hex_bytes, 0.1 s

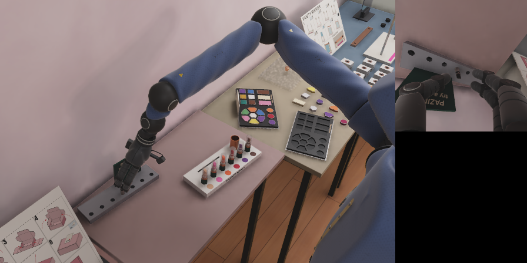R -188 1110 996, -34 94 -8, -32 -19 -93, 46, tips 0 -35 177, 15 33 178, -15 33 178. Camera 1211, 3 66 75, 100 -4 0

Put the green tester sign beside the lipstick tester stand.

7EF8037C58168287A4C6580086D80280078C801800787801
